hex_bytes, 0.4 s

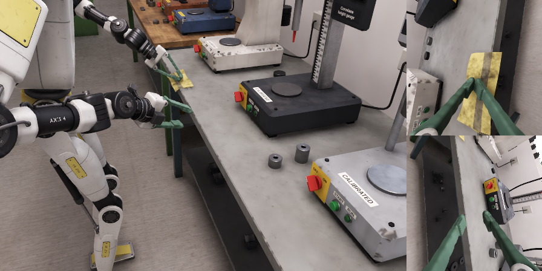R -68 536 940, 62 49 61, 51 -85 15, 41. L -109 620 1443, 74 67 -10, -67 71 -21, 0. Camera 1499, 0 54 84, 100 0 0

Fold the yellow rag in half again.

7FA7FD7F97FE7FD7F6ABA7D980E7E5800800800FFF
